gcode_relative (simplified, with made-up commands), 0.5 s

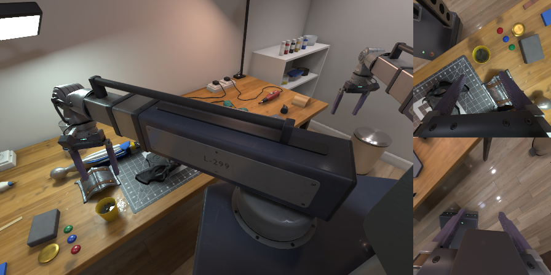R 649 -260 869, 0 0 -100, 0 -100 0, 80. L 186 640 875, -22 -8 -97, -31 95 -1, 80. Camera -158 262 1313, 78 11 -62, 12 -99 -2

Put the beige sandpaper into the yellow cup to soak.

M2
